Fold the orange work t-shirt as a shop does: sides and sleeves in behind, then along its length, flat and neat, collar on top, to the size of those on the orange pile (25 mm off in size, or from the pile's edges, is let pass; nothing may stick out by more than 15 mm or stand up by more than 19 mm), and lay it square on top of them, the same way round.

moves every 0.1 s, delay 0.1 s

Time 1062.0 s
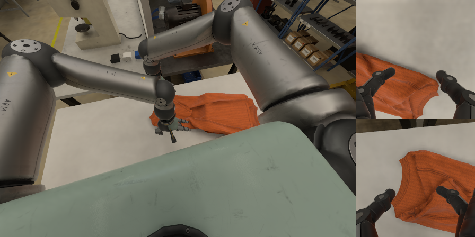C564 R471648369496599517597500525069t500456645i523601631m500543647r477599632e537540339 L489648304500600501403500475069t500544645i523397629m500457646r477397629e424546306

B500498499
B499490494
B498480488
B497469481
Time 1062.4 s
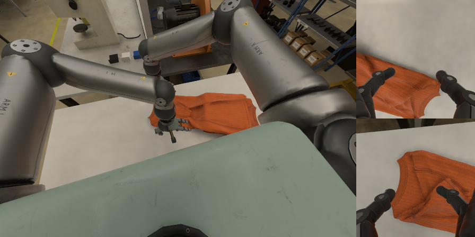C563 R472648369496599517597499525069t500456645i523601631m500543647r477599632e539540339 L490648304501600501403501475069t500544645i523397629m500457646r477397629e426546306

B496460475
B495450470
R503499499 B495445467
B494440464
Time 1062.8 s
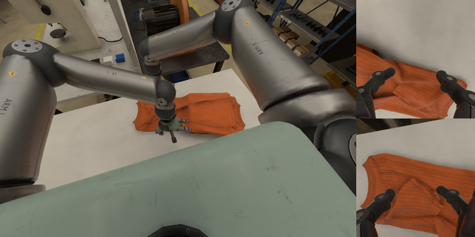C564 R472648369496599517597500524069t500456645i523601631m500543647r477599632e534540338 L490648304500600500403500476069t500544645i523397629m500457646r477397629e421546304

B493437461
B493435460
B493437461
B493439463
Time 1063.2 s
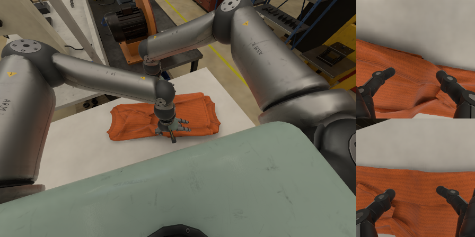C564 R471648368496599517597500525069t500456645i523601631m500543647r477599632e532540338 L489648304500600501403500475069t500544645i523397629m500457646r477397629e419546304

B494443465
B495449468
B496456472
B497464478
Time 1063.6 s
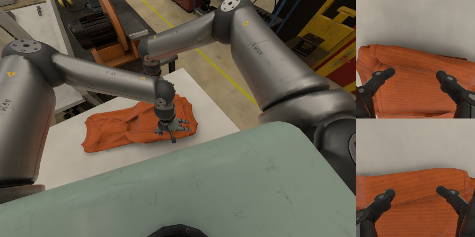C564 R471648368495599517597500525069t500456645i523601631m500543647r477599632e532540338 L489648304500600500403500475069t500544645i523397629m500457646r477397629e419546304

B498474484
B498485491
hold
hold
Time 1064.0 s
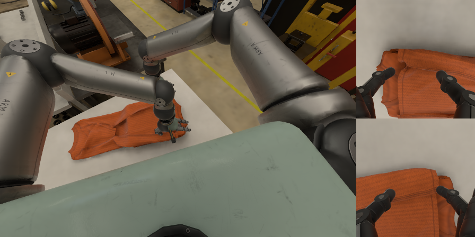C564 R470648368495599517597500525069t500456645i523601631m500543647r477599632e534540338 L488648304500600500403500475069t500544645i523397629m500457646r477397629e421546305

hold
hold
R503499500
hold
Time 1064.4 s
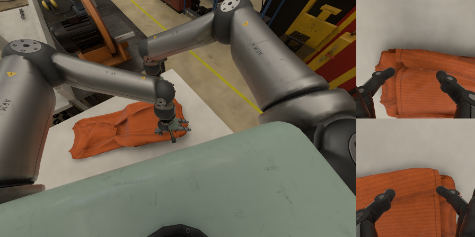C563 R472648369496599517597500525069t500456645i523601631m500543647r477599632e538540339 L490648304500600501403500476069t500544645i523397629m500457646r477397629e425546306

hold
hold
hold
R498502499 L495501498
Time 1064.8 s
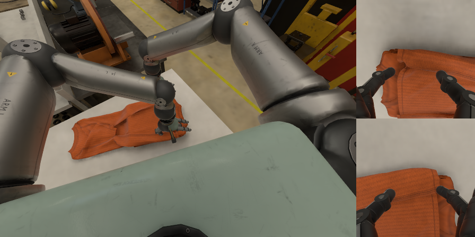C563 R471648369496599517597500525069t500456645i523601631m500543647r477599632e537540339 L489648304500600501403500476069t500544645i523397629m500457646r477397629e424546306

R497505499499500499500 L492503496501500500500
R496506499 L491505495502500500500
R495507499499500499500 L490506495502500500500
R496508499 L489506496502500500500
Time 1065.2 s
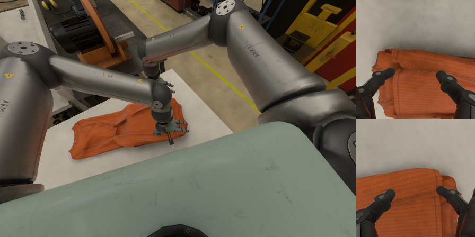C564 R470650369497599515597499525069t500456645i523601631m500543647r477599632e535542338 L486650303500600502403500476069t500544645i523397629m500457646r477397629e421547305

R497509499499500499500 L490507496502500500500
R497509499498500499500 L492509496502500500500
R498510499 L493509496502500500500
R499510499499500500500 L495509497502500500500
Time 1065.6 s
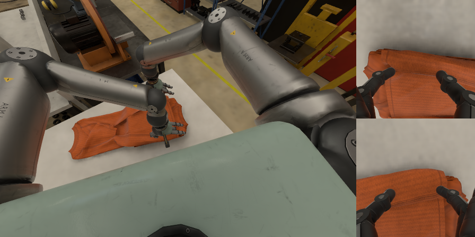C563 R468654369498599513597499524069t500456645i523601631m500543647r477599632e531545337 L482653302500600505403501476069t500544645i523397629m500457646r477397629e418549304

R500510499 L498510498502500500500
R500509499 L500511499
R501509499 L500511499
R501509499 L500511499
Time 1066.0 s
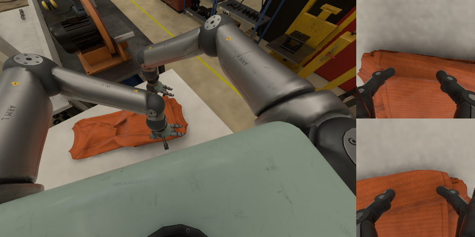C564 R468660369498599512597499525069t500456645i523601631m500543647r477599632e529549337 L481659301500600507403502476069t500544645i523397629m500457646r477397629e417553304

R501508499 L500510499
R500507499 L501509499
R500506499 L501508499
R501504497 L500505501501500500500
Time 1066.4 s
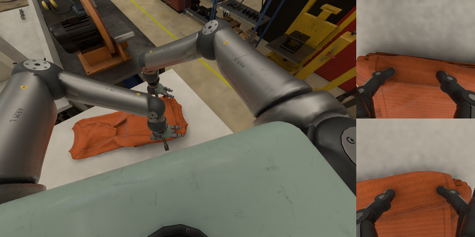C564 R468663369498599512597499524069t500456645i523601631m500543647r477599632e529551336 L481663301500600507403502476069t500544645i523397629m500457646r477397629e418556304

R501501496499500499500 L499501504
R502499495 L499499505502500501500
R502499494499500500500 L499499506e502496501
R502498494498500500500 L499500506502500500500e500497500
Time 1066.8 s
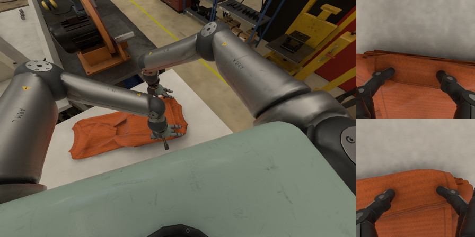C563 R469664368499599511597498524069t500456645i523601631m500543647r477599632e528552336 L481664303499600509403501476069t500544645i523397629m500457646r477397629e418557304

R502499493 L498499507502500500500e498498499
R501499493498500499500 L497499507502500501500e499498500
R502499493 L498499507502500501500
R502499493498500500500 L498500507502500500500
